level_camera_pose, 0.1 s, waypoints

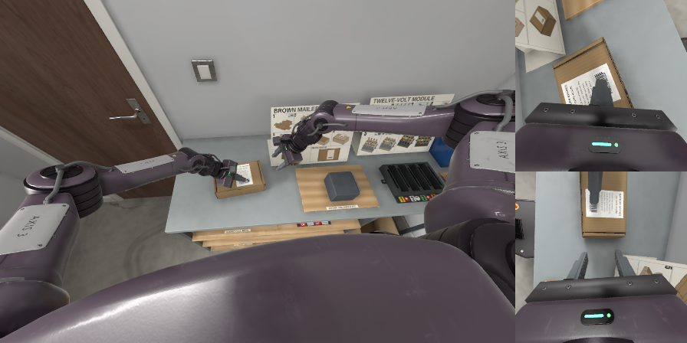R 82 588 414, -40 91 9, -26 -21 94, 50. L -69 692 386, 61 78 14, -23 34 -91, 0. Base. Head -12 58. Camera 780, 0 85 53, 100 0 0
R520647353460591509474479594050 L483673346561578514477534409000 B500500500 E500500

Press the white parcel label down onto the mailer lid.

R520647354460591509474479594050 L483671346560579514478533408000 E503500
